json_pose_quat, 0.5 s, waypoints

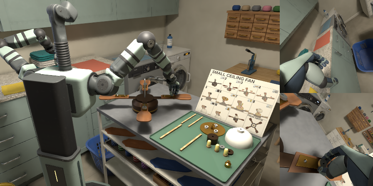R 471 -495 118, 0 0 -100, 95 -32 0, 20, tips 12 22 104, 18 55 106, 3 54 105, -11 48 102. L 426 329 283, 0 0 -100, -99 -17 0, 48, tips 13 -9 104, 17 -70 106, 4 -70 105, -10 -71 103. Base. Camera -811 -653 712, 87 26 -42, 28 -96 -1
{"right": {"position": [0.471, -0.495, 0.118], "rotation": [0.001, 0.811, 0.585, 0.001], "gripper": 0.020, "thumb": [0.012, 0.022, 0.104], "index": [0.018, 0.055, 0.106], "middle": [0.003, 0.054, 0.105], "ring": [-0.011, 0.048, 0.102]}, "left": {"position": [0.426, 0.329, 0.283], "rotation": [0.001, -0.764, 0.645, -0.001], "gripper": 0.048, "thumb": [0.013, -0.009, 0.104], "index": [0.017, -0.070, 0.106], "middle": [0.004, -0.070, 0.105], "ring": [-0.010, -0.071, 0.103]}, "base": [0.000, 0.000, 0.000]}

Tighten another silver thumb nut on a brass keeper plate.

{"right": {"position": [0.472, -0.493, 0.119], "rotation": [0.001, 0.996, 0.092, 0.002], "gripper": 0.005, "thumb": [0.015, 0.028, 0.103], "index": [0.017, 0.047, 0.104], "middle": [0.004, 0.051, 0.105]}, "left": {"position": [0.426, 0.331, 0.282], "rotation": [0.001, -0.764, 0.645, -0.002], "index": [0.018, -0.070, 0.105], "middle": [0.003, -0.070, 0.106]}}
